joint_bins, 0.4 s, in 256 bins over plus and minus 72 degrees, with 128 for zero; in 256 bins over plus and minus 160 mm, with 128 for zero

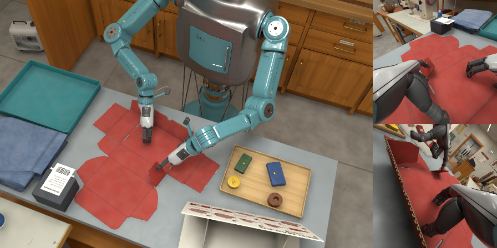R joints 61 29 -74 100 32 -62 44, 522 -55 18, 2 1 -100, 88 47 2, 69, tips 16 5 124, 21 89 125, 4 89 125. L joints 53 17 -30 73 54 -80 26, 579 98 63, -37 -44 -82, -93 22 30, 96, tips 15 36 106, 20 -130 107, 5 -40 64. Torso joints 282. Base. Camera 1208 497 1337, -50 -28 -82, -52 85 3

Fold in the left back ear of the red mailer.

128 128 128 128 128 128 128 177 128 128 128 128 128 128 128 128 128 134 116 109 121 103 126 141 255 128 128 128 128 128 128 128 128 128 128 128 128 128
